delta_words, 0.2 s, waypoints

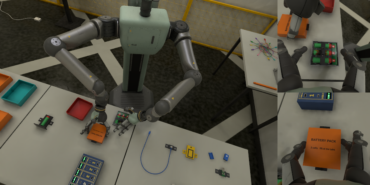R -149 942 328, -9 76 -65, -99 0 14, 93, tips 0 -57 145, 23 84 143, 0 54 146, -23 80 145. L -3 907 421, -68 70 23, 30 -2 95, 95, tips 0 58 145, 23 -103 129, 0 -54 146, -23 -102 129. Base. Camera 969, 9 82 56, 99 -11 0

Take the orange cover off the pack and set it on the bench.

R up 2 ccw 1 open 1t500498501i500501500m500502501r500502498 L down 2 near 1 close 16t500494500i500500500m500512500r500500500 B500500500
